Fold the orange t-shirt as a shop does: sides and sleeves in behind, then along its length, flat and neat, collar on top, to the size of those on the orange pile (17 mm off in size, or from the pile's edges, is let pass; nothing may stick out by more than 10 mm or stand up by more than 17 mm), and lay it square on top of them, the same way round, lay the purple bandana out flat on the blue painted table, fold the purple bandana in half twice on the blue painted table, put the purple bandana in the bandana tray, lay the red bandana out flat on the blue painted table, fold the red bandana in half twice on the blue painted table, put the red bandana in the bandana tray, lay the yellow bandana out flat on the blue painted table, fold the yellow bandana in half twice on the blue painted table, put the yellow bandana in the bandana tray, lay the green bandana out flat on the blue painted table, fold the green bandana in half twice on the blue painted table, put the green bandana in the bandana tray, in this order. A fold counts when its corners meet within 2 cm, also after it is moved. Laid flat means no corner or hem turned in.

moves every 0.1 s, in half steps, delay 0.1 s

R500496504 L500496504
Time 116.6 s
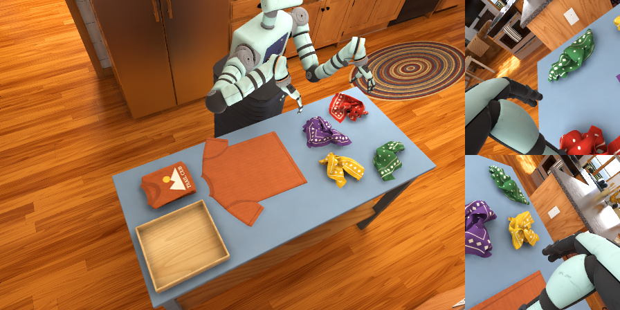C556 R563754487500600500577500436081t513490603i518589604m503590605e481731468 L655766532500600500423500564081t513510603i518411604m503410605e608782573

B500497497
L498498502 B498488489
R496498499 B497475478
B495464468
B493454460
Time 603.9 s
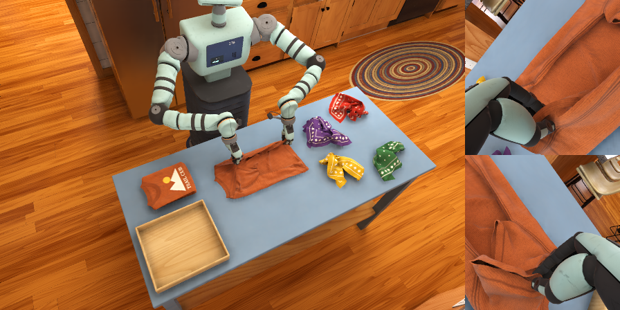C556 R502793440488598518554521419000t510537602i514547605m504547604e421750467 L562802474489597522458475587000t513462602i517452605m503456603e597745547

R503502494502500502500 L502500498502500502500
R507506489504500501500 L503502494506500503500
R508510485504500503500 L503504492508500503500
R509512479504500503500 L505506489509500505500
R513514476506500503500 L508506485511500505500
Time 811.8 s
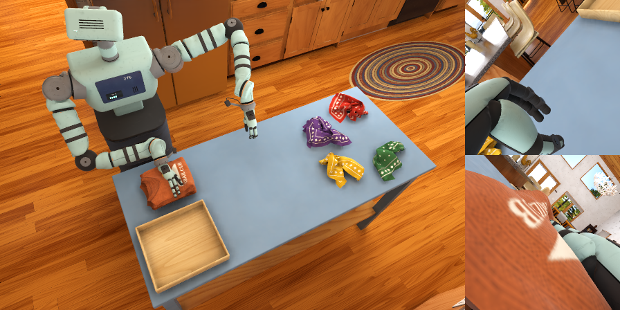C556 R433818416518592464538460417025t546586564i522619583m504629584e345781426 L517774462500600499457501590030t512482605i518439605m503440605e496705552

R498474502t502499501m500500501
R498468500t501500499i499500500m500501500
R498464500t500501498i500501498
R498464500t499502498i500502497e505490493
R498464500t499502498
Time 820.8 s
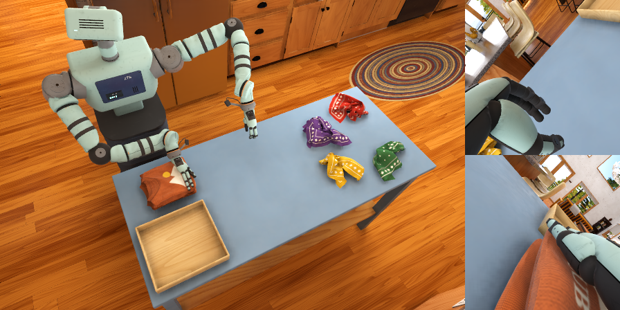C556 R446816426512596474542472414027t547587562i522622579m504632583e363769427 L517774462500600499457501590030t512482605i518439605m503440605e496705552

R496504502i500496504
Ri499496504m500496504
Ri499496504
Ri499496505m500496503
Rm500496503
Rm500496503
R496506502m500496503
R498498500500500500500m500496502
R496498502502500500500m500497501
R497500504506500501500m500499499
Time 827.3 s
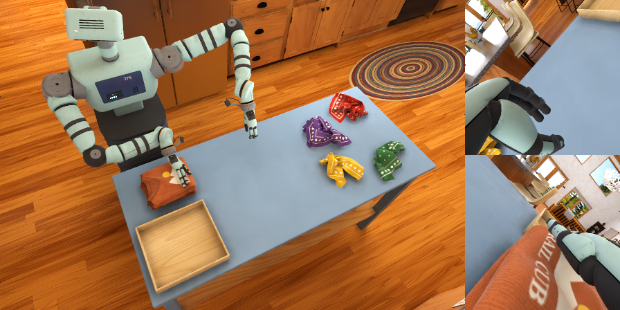C556 R442811425515594470541466415024t547587562i522618585m504629585e361765422 L517774462500600499457501590030t512482605i518439605m503440605e496705552

R498514500e506498503
R498510500i500503496e504500503
R498508502e502502504
R498504500500502500500i500500499e502502504
Ri501501498
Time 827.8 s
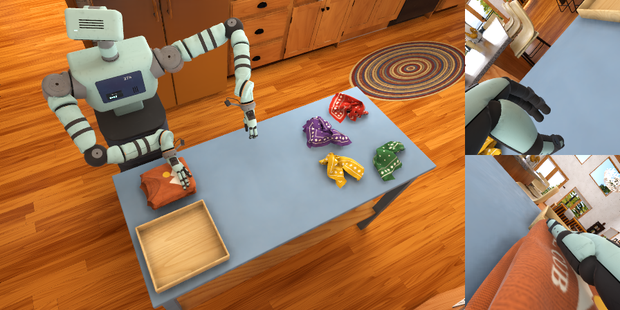C556 R442815425515594470541466415024t547587562i522619583m504629585e361765422 L517774462500600499457501590030t512482605i518439605m503440605e496705552

Ri501501497
Ri501501497
Ri501501496m500500501
Ri501501496
Ri501502494
R498498502
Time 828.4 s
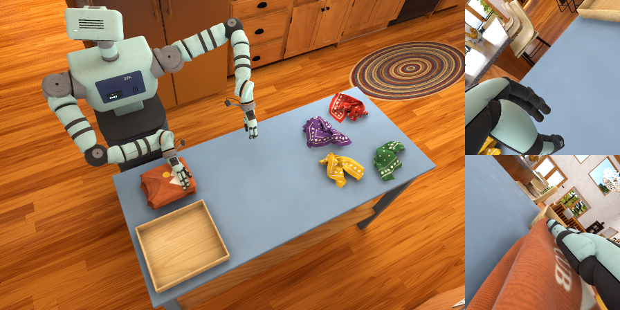C556 R442815425515594469540466415025t547587562i523621580m504630585e361766423 L517774462500600499457501590030t512482605i518439605m503440605e496705552

R496500502i500501497
R496504502i500500501m499500500
R496504502i500499504
R498504502i500498505
R498506502m500499500
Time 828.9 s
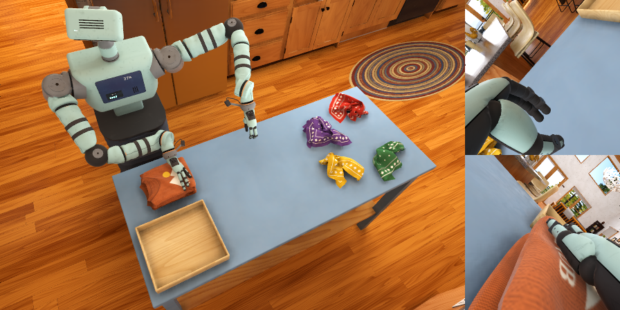C556 R442816425514594469540466415027t547587562i523623576m503630584e361766423 L517774462500600499457501590030t512482605i518439605m503440605e496705552

Ri499497505
R496504500i500496506m500498502
R496506500m501497503
R496506500t499500500i500494507m501496504
R496506500
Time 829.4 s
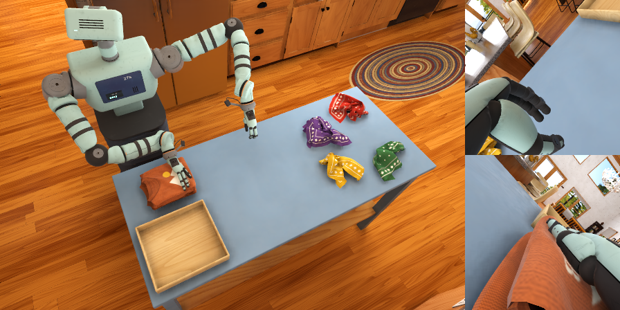C556 R442817425515594469540465415027t547587562i523623578m503631583e362767424 L517774462500600499457501590030t512482605i518439605m503440605e496705552

R496508500i499494507m500496505
hold
R496508502i499492509
Rm500495506
Ri499491510m500494507
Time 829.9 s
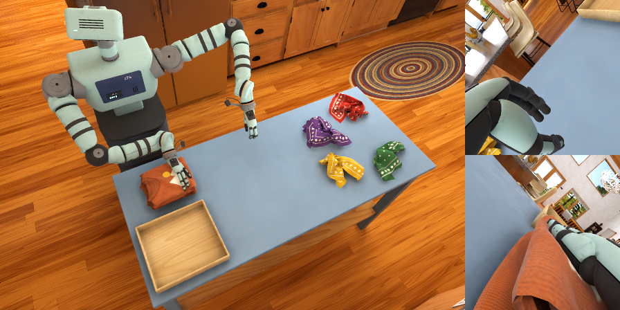C556 R442818425515593468540464416027t546587562i523624577m504631583e361767424 L517774462500600499457501590030t512482605i518439605m503440605e496705552

R496508500i499490511
Ri499489511m500493508
R496510502i499489512
Ri499488512
R496508502m501493508
Ri499487513m501492508
Rm501492508
Ri500487513m501492508
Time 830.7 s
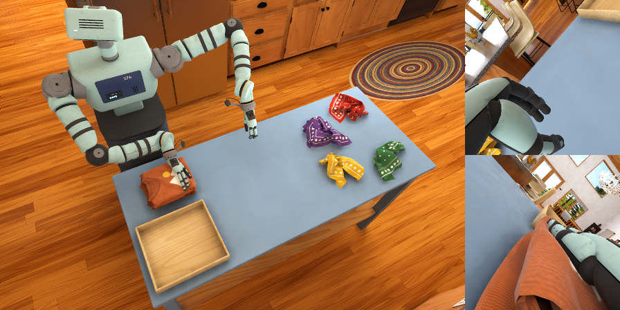C556 R442818425516593467540463416026t546587562i522622579m504630585e362767424 L517774462500600499457501590030t512482605i518439605m503440605e497705552

Ri500486513 L498496500
hold
R496508502t499500500i499485514m501492508
R496504502t498500500
R494496503t497500501m500492508
R494490503t496501501i499485513
R496484502t499501500m500495506
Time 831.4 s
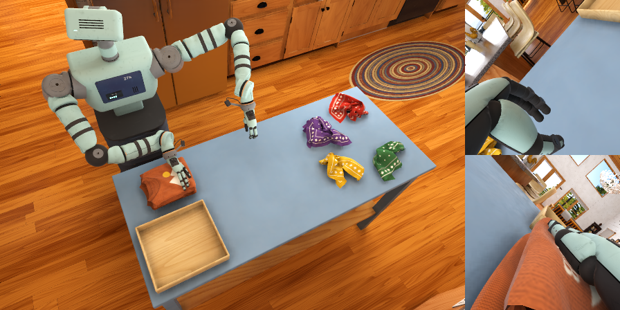C556 R442816425516593468540464416023t544587563i523619583m504626588e361767424 L517774462500600499457501590030t512482605i518439605m503440605e496705552

R496476502t501501500i499489510m500497504
R496470502t502500500i499492507m500499501
R498466500t503499500i500497503m500503497e503484492
R498464500i500498501m500505494
R498462500i500504497m500506494
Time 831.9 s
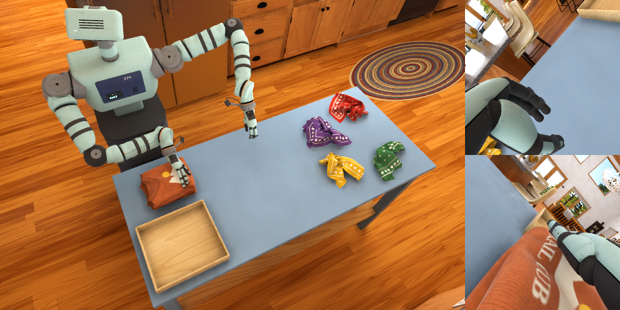C556 R442809425515594469540466415016t546588563i522609592m504624591e361765422 L517774462500600499457501590030t512482605i518439605m503440605e496705552

R498464500i500508493
R498466500
R498464502500498500500i500507494m500501499
R500462504i501505495m500499500e505486493
R503462512502496502500e512484497
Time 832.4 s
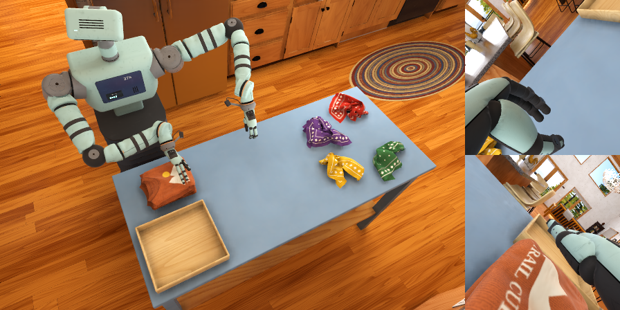C556 R442800425515594470541467415024t547587563i522618584m504629586e361764421 L517774462500600499457501590030t512482605i518439605m503440605e496704552

R506458517504496503500e512486501
R509456523506494503500i500500499m500501499
R511454525506492503500
R511454527506492503500i499500500
R512454529508492503500i500499500
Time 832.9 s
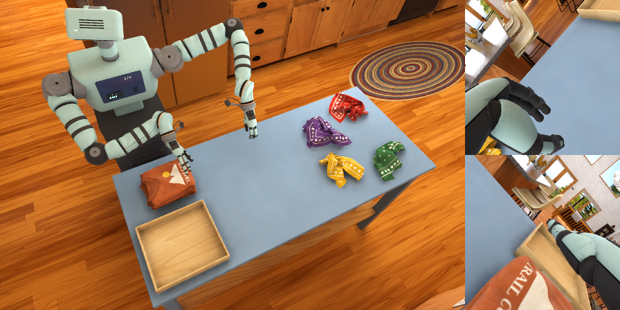C556 R445789431513596476547472416024t547587563i522618585m504629585e364760421 L517774462500600499457501590030t512482605i518439605m503440605e496704552

R512456529509492505500i500503496
R512458531509492505500e525478509
R512460529507492505500
R511464527506492503500
R509468523506494503500
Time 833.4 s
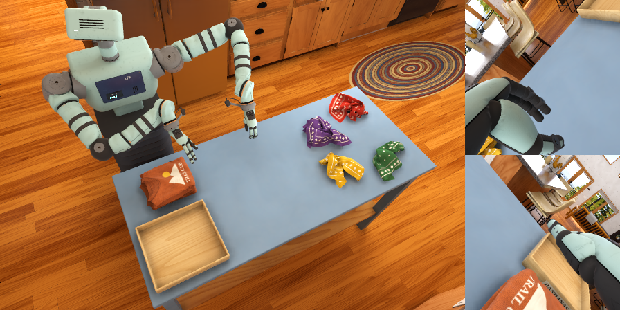C556 R449778439510598484554481418024t547587563i522618584m504629585e370755423 L517774462500600499457501590030t512482605i518439605m503440605e496704552

R506472519506496503500i500499500e519474504
R504480516504496501500i500502497e514468496
R501488510i500499500e507474495
R499492504i501504495e504486498
hold
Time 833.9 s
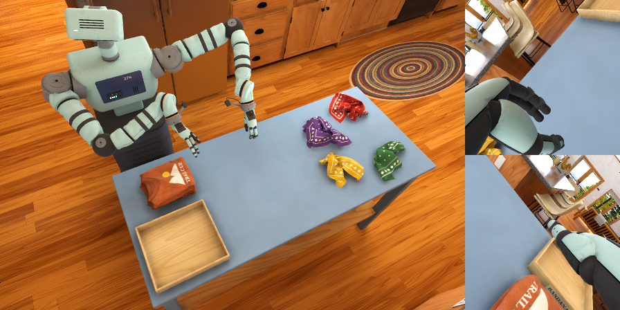C556 R451773443509599488557485419023t547587563i522617586m504629585e374749424 L517774462500600499457501590030t512482605i518439605m503440605e496704552

hold
R498500498
R497504492498500498500i500499500
R494510487496502497500i500502497
R493516479494504497500i500499500
